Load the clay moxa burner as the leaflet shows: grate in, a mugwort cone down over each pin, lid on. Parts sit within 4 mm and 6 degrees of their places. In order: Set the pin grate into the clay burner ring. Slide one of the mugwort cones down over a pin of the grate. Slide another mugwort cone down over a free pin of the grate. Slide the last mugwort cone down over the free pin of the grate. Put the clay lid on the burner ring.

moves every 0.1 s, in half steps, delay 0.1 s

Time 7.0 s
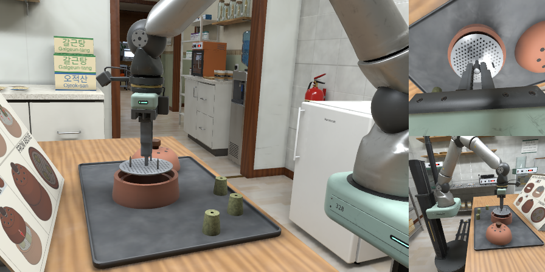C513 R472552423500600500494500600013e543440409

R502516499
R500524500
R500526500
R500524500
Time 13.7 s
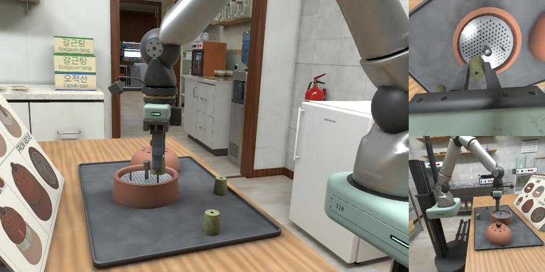C513 R479557418500600500498500600027e546438408

R500522500
R502518499
hold
hold
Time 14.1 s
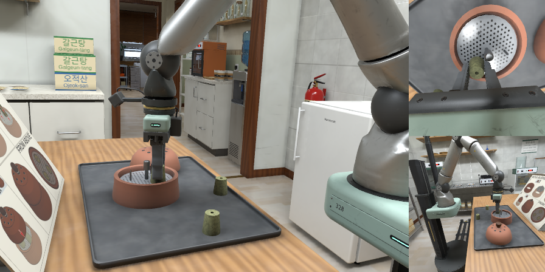C513 R479562418500600500498500600027e543440408

hold
R499500498500500500512
hold
hold
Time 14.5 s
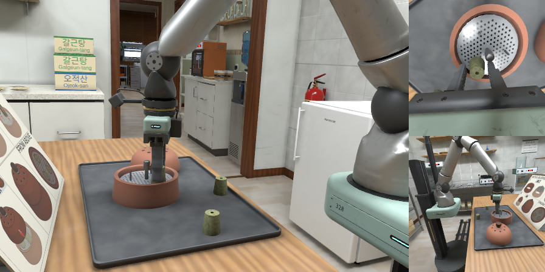C513 R479562418500600500498500600039e543440408

hold
R498484501
R498458501
R513450487500498500513
R533466466500492500500
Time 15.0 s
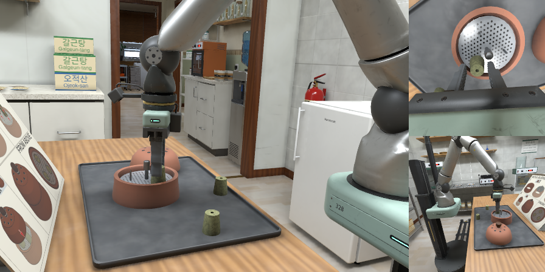C513 R479558418500600500498500600039e545438408

R550486446500488500500
R557498435500486500500
R560506432500486500500
R562510431500486500500
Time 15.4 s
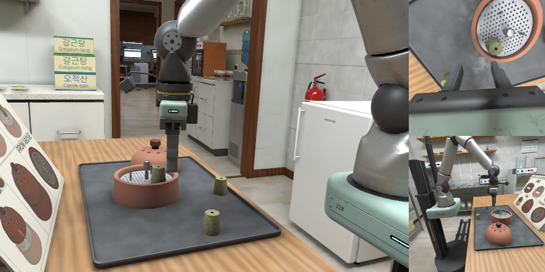C513 R488553407500600500490500599052e555433405

R560514434500486500500
R559518436499486498500
R550520446499488498500
R535520459500490500500
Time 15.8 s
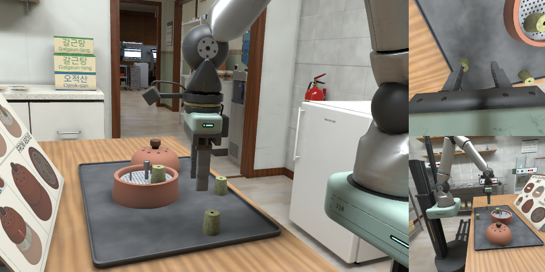C513 R502556392500600500479500598052e562430402

R522516476
R510508491
hold
hold
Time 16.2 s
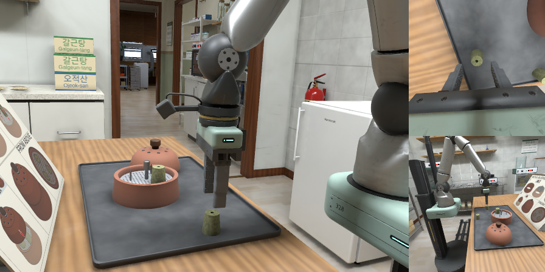C513 R507560387500600500475500597052e563430400

R498520501
R497538499
R499546498
R500542500
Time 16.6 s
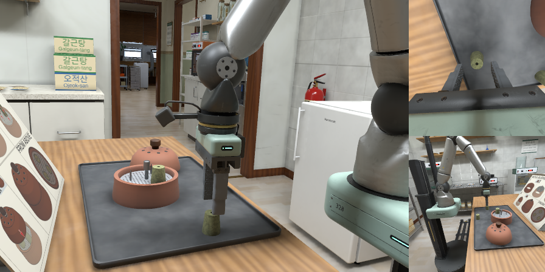C513 R507564386500600500475500597052e559432398

R500532500
R500518500
hold
R500502500
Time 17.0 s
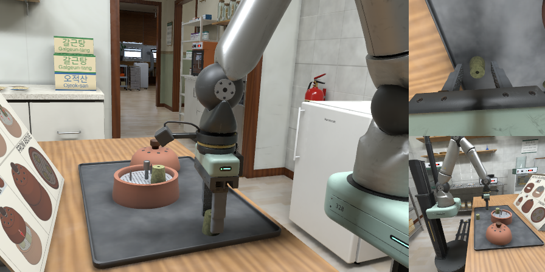C513 R507571386500600500475500597052e554435396

hold
hold
R500500500500500500473
hold
hold
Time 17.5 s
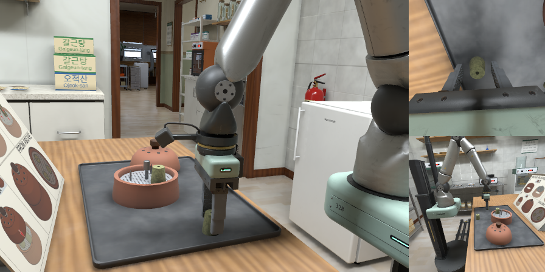C513 R507571386500600500475500597050e553435396

hold
R500498500
R500488500500500500497
R498476501
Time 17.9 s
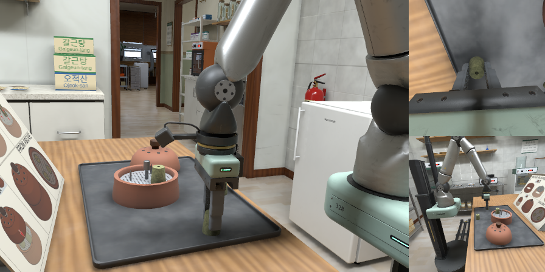C513 R507571386500600500475500597027e554435396

R485464511500498500500
R470458523499496498500
R450452540499494498500
R433452553500492500500
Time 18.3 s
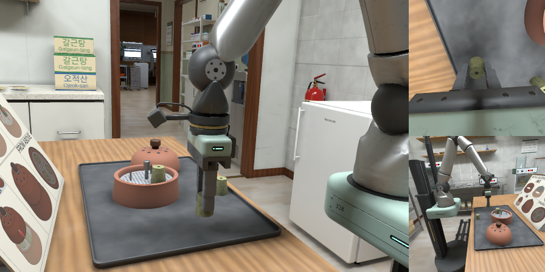C513 R502562390500600500473500596027e557433399

R423456561500492500500e484506516
R421460562500492500500
R417466563500494500500
R418472565500494500500
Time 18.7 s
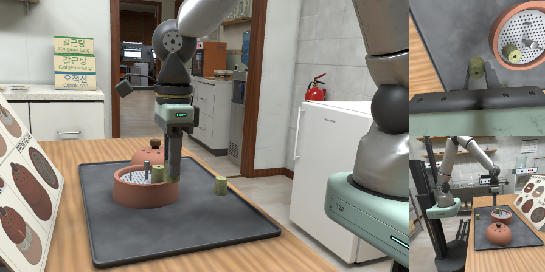C513 R485552403500600499467501594027e554434404

R417480563501492502500
R421488562501492502500
R438508550
R460522532502496499500
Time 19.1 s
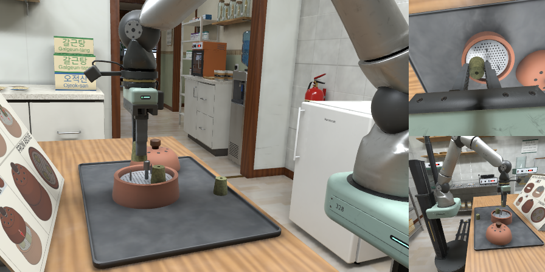C513 R468549417500600499462501592027e544439409

R481518513
R495506504501500502500
R500500500
hold
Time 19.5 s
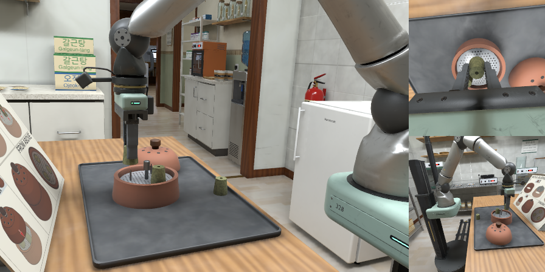C513 R464552420500600500461500592027e539443410

R500502500
R500510500
R502520499
R502524499
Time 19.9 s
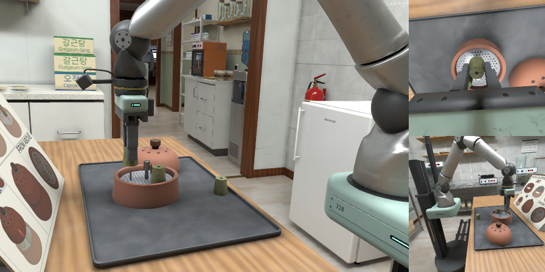C513 R464554420500600500461500592027e538443410

R500522500
R500524500
R500528500
R500524500
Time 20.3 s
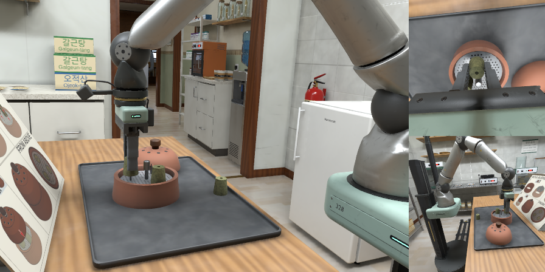C513 R464559420500600500461500592027e536445410

R500516500
R500508500
hold
hold
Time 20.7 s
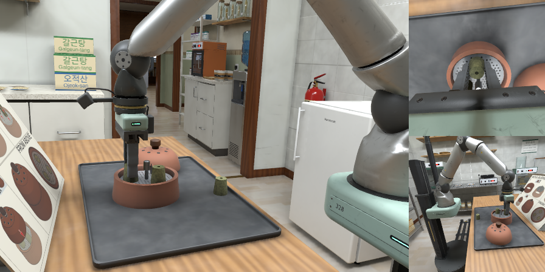C513 R464562420500600500461500592027e534447410

R499502498500500500512
hold
hold
hold
R500484500
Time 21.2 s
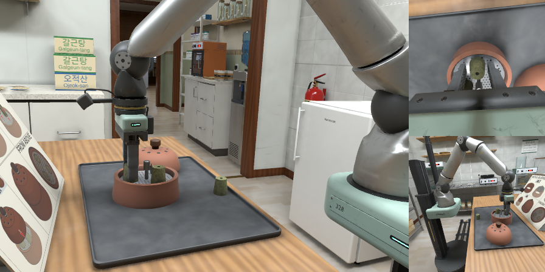C513 R464562420500600500461500592039e534447410

R500456500
R521448506500496500513
R555462514500492500500
R585480521500488500500
